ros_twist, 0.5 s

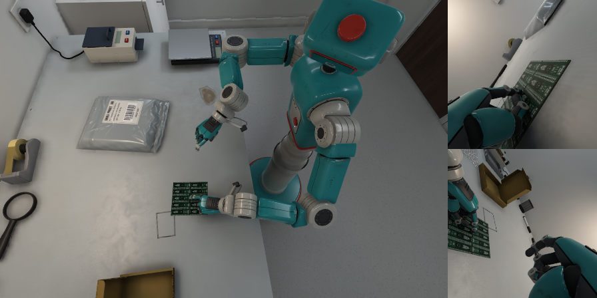R 399 101 112, 32 15 -94, 67 66 33, 34, tips 10 0 73, 10 61 74, 4 29 49, -6 27 44, -14 26 40. L 419 242 -10, 34 -10 -94, -90 24 -35, 0, tips 22 -51 62, 19 -75 80, 4 -27 42, -7 -25 39, -15 -25 36. Camera 399 421 687, -9 -47 -88, -99 11 4

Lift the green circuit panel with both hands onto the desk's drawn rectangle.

right_twist: {linear: {x: 0.000, y: 0.000, z: 0.000}, angular: {x: 0.00, y: 0.00, z: 0.00}}
right_gripper: {position: 0.035}
right_thumb: {thumb_x: 0.000, thumb_y: 0.000, thumb_z: 0.000}
right_index: {index_x: 0.000, index_y: 0.000, index_z: 0.000}
right_middle: {middle_x: 0.000, middle_y: 0.000, middle_z: 0.000}
right_ring: {ring_x: 0.000, ring_y: 0.000, ring_z: 0.000}
right_little: {little_x: 0.000, little_y: 0.000, little_z: 0.000}
left_twist: {linear: {x: 0.101, y: 0.093, z: -0.002}, angular: {x: 0.00, y: 0.00, z: 0.00}}
left_gripper: {position: 0.000}
left_thumb: {thumb_x: 0.000, thumb_y: 0.000, thumb_z: 0.000}
left_index: {index_x: 0.000, index_y: 0.002, index_z: -0.001}
left_middle: {middle_x: 0.000, middle_y: 0.000, middle_z: 0.000}
left_ring: {ring_x: 0.000, ring_y: 0.000, ring_z: 0.000}
left_little: {little_x: 0.000, little_y: 0.000, little_z: 0.000}
